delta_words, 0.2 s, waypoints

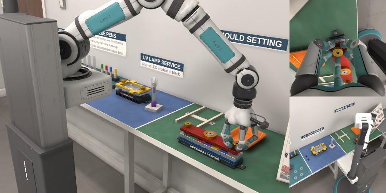R 333 548 917, 0 100 0, -91 0 42, 34, tips 0 -25 147, 23 -8 146, 14 20 147, -15 21 147, -24 -8 147. Base. Camera 633, 0 37 93, 100 -1 0

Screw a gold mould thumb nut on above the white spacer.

R right 0 cw 8 close 23t500507500i495502501m496494500r504494500l505501500 B500500500
